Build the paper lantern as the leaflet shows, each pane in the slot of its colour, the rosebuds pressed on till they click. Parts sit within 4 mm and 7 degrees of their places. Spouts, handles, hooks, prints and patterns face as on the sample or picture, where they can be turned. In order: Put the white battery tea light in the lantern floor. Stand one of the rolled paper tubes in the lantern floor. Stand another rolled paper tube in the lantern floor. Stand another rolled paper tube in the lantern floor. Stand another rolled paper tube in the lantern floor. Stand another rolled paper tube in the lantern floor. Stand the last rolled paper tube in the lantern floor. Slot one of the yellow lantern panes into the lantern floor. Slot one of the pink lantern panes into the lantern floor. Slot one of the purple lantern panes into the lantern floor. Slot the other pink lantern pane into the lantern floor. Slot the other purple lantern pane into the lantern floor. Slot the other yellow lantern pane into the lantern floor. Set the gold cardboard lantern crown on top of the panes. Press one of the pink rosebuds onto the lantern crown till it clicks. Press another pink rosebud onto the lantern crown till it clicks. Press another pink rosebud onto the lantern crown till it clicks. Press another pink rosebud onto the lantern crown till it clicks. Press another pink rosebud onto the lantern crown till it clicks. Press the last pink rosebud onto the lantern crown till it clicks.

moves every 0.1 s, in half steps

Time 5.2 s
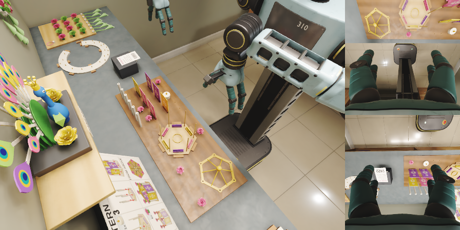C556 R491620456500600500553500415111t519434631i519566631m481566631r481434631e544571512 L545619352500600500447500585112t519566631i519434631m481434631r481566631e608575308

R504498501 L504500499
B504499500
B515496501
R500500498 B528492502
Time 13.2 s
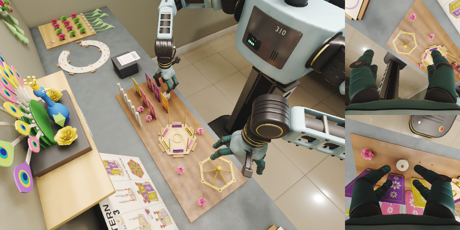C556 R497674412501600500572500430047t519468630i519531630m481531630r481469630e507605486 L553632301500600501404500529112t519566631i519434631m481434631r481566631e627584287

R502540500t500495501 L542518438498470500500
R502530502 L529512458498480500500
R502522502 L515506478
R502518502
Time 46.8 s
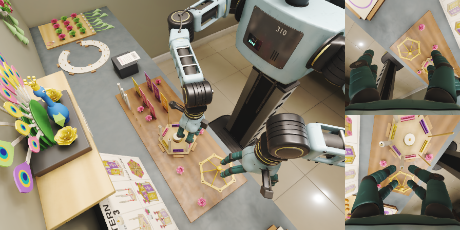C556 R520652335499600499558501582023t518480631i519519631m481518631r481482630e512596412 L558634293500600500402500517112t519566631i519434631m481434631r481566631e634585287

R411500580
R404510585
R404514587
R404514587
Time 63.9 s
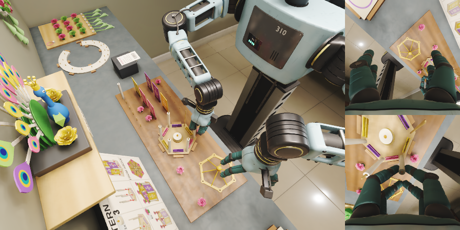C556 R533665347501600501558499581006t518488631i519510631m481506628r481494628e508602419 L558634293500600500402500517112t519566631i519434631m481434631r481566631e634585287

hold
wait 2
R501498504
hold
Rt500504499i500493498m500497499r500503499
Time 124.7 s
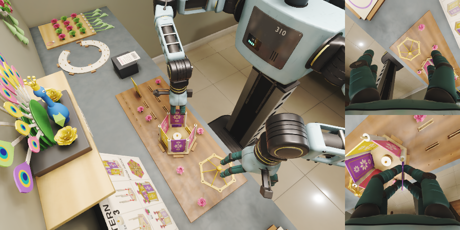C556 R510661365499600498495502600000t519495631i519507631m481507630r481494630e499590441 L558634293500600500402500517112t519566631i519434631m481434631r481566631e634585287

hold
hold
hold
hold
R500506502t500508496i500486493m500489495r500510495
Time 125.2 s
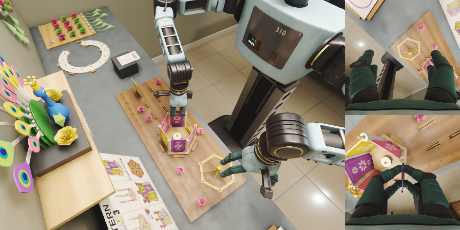C556 R510663365498600497495502600000t519495631i519507631m481507631r481494630e499591441 L558634293500600500402500517112t519566631i519434631m481434631r481566631e634585287

R500512502t500506497i500489494m500492496r500508496
R500518500t500505498i500490496m500494497r500506497
R500520500t500504498i500492496m500495498r500505498
R500514502i500493497m500496498r500504498
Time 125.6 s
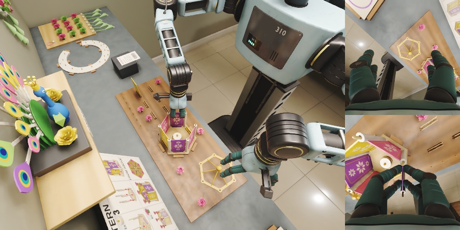C556 R509666365499600498495502600000t519494631i519508631m481508631r481493630e499592440 L558634293500600500402500517112t519566631i519434631m481434631r481566631e634585287

Rt500504499r500503499
Rt500503499i500494498m500497499
Rr500503499
hold
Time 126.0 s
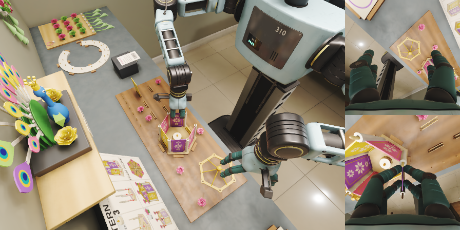C556 R509666365498600497495502600000t519494631i519508632m481508631r481493631e499593440 L558634293500600500402500517112t519566631i519434631m481434631r481566631e634585287

Rt500502499i500496498m500498499r500502499
R502498502t500501500i500499500m500499500r500501500
R502494502t500499500i500501500m500501500r500499500
R502488502t500497500i500503500m500503500r500497500
R502480502t500495500i500505500m500505500r500495500
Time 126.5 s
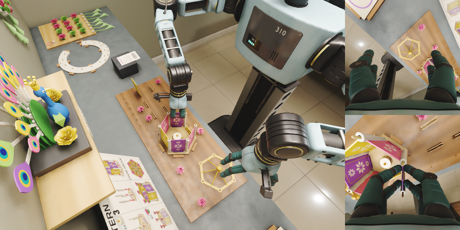C556 R510665365498600497495503600002t519491632i519510632m481510631r481491631e499592440 L558634293500600500402500517112t519566631i519434631m481434631r481566631e634585287

R499460504t500486500i500513499m500513500r500487500
R495440509498502500500i500511499m500510500r500489500
R478436525498512500500t500492499i500507499
R461448543500524498500e495470548
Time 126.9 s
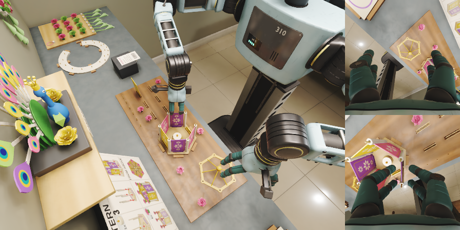C556 R507656367498600496499503600025t519479631i519521631m481520631r481480631e498589443 L558634293500600500402500517112t519566631i519434631m481434631r481566631e634585287

R442472560500534498500
R433494571502542498500
R428506574502544498500
R426512576502546498500
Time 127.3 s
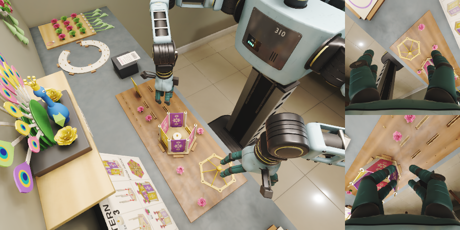C556 R496654378499600497523503597026t519479631i519521631m481521631r481479631e497587454 L558634293500600500402500517112t519566631i519434631m481434631r481566631e634586287

R426512576500546498500
R425512578500546500500
R427512578502546500500
R428512576502546498500
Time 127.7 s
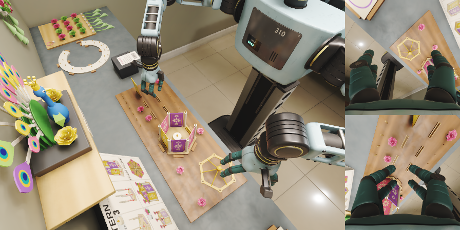C556 R482657392499600498549502587026t519479631i519521631m481521631r481479631e498588466 L558634293500600500402500517112t519566631i519434631m481434631r481566631e634586287

R428512576502546498500
R426512576502544500500e508500538
R426512576502544500500
R428512574500544500500
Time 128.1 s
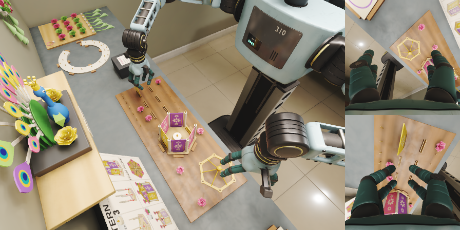C556 R469659404500600499571501570026t519479631i519521631m481521631r481479631e500589473 L558634293500600500402500517112t519566631i519434631m481434631r481566631e634585287

R433516569500542500500
R442520562502538500500
R461528543502526500500
R480534523
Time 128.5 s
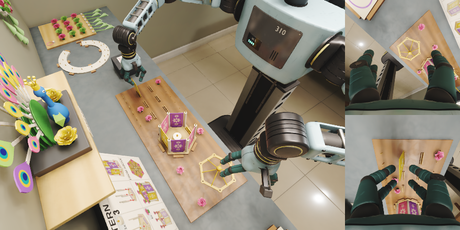C556 R459663414501600499584500554026t519479631i519521631m481521631r481479631e501591477 L558634293500600500402500517112t519566631i519434631m481434631r481566631e634585287

R493534509
R500530502
R502518500
hold
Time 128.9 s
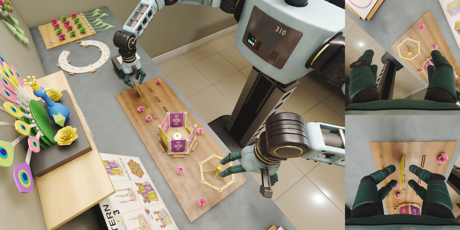C556 R459668414500600500584500554026t519479631i519521631m481521631r481479631e501593476 L558634293500600500402500517112t519566631i519434631m481434631r481566631e634585287

R502502500
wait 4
R504498501
R504498499
hold
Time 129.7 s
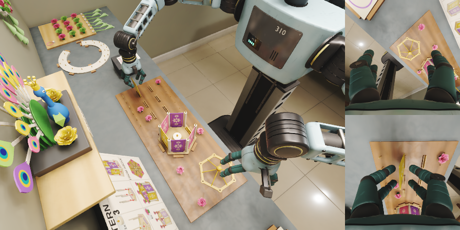C556 R459668414500600499584500554026t519479631i519521631m481521631r481479631e501593476 L558634293500600500402500517112t519566631i519434631m481434631r481566631e634585287

hold
hold
R500500502t500504500i500495500m500495500r500505500
R500502502
Rt500504500i500495500m500495500r500505500
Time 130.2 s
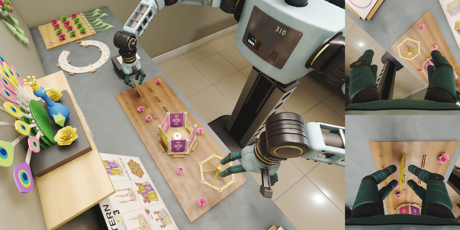C556 R459668414500600499584500554020t519481631i519518631m481518631r481482631e501593476 L558634293500600500402500517112t519566631i519434631m481434631r481566631e634585287

Rt500504500i500495500m500495500r500505500
Rt500504500i500495500m500495500r500505500
Rt500504500i500495500m500495500r500505500
Rt500504500i500495500m500495500r500505500
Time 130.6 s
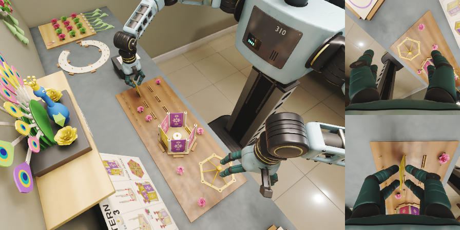C556 R459669414500600499584500554010t519486631i519512631m481512631r481488631e501593476 L558634293500600500402500517112t519566631i519434631m481434631r481566631e634585287

Rt500504500i500495500m500495500r500505500
Rt500504500i500495500m500495500r500505500
Rt500504500i500495500m500495500r500505500
Rt500504500i500496500m500499500r500501500
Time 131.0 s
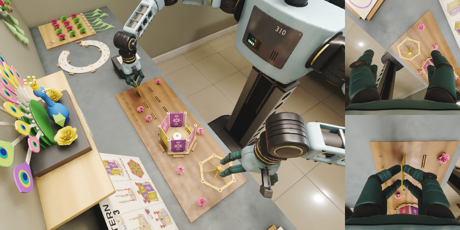C556 R459669414500600499584500554000t519491631i519508631m481508632r481492632e501593476 L558634293500600500402500517112t519566631i519434631m481434631r481566631e634585287

Ri500500499
Rt500503499i500493497m500492497r500508497
R502498502t500506496i500487493m500486493r500514493
R502486502t500509495i500482491m500482491r500518491
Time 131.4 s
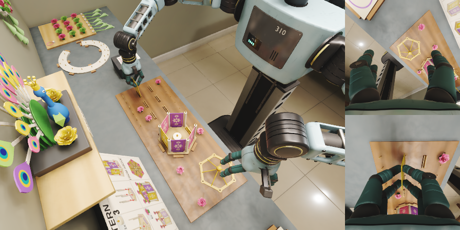C556 R459669414500600499584500554000t519493630i519506631m481506631r481493631e501593476 L558634293500600500402500517112t519566631i519434631m481434631r481566631e634585287

R504468499i500484492r500517491
R516446490
R532430479
R555426458
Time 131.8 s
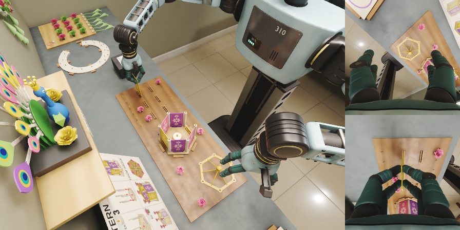C556 R462659412500600499584501554000t519493630i519506630m481506631r481493631e501590477 L558634293500600500402500517112t519566631i519434631m481434631r481566631e634585287

R578428441
R592436429e492468471
R599442424e491470464
R601448422
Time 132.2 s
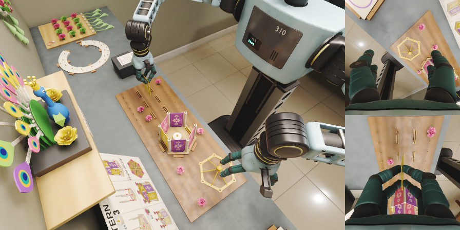C556 R475649401499600499584501554000t519493630i519506630m481506631r481493631e500585474 L558634293500600500402500517112t519566631i519434631m481434631r481566631e634585287

R603450421500502498500
R603452421
R603452421
R605454421
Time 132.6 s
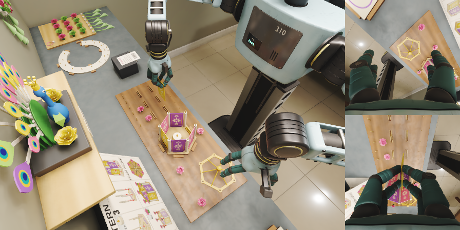C556 R495640386499600500585501553000t519493630i519506630m481506631r481493631e499581464 L558634293500600500402500517112t519566631i519434631m481434631r481566631e634585287

R603452421
R603454421e505466412
R601458424e510470408
R598466426e516472407
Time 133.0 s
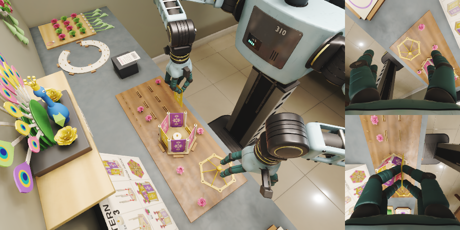C556 R513632372499600500585500553000t519493630i519506630m481506631r481493631e499576449 L558634293500600500402500517112t519566631i519434631m481434631r481566631e634585287

R591476431e519480412
R580498439e521492418
R564518451e516506434
R541534472
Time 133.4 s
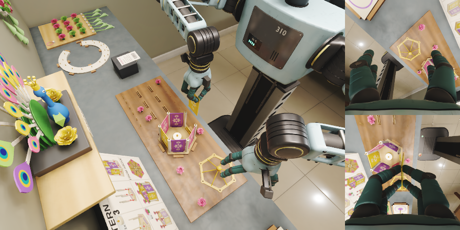C556 R526632361500600500585500553000t519493630i519506630m481506631r481493631e502574435 L558634293500600500402500517112t519566631i519434631m481434631r481566631e634585287

R520538489
R506528499
R502514502500500500500
hold
